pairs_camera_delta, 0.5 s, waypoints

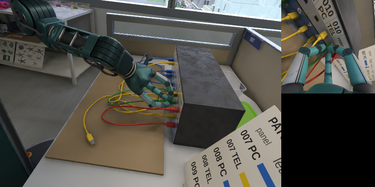R 86 17 558, 79 56 27, 21 18 -96, 11, tips 0 -18 153, 7 4 150, -14 8 152. Base. Camera 442, 7 -82 -57

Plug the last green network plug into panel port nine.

position x=-6 y=+2 z=+2 rotation rx=+0.0 ry=+0.3 rz=+0.3 grip=+3 thumb thumb_x=+0 thumb_y=+2 thumb_z=+0 index index_x=+6 index_y=+3 index_z=+2 middle middle_x=+1 middle_y=-1 middle_z=+1 | base forward=+0 left=+0 turn_left=+0.0
